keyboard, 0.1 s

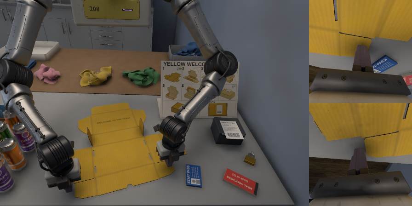R -256 626 364, 0 100 0, 95 0 31, 0. L 90 630 480, 0 100 0, 95 0 32, 0. Base. Camera 664, 3 59 81, 100 -6 0

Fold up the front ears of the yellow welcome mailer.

R> f1 L> f2
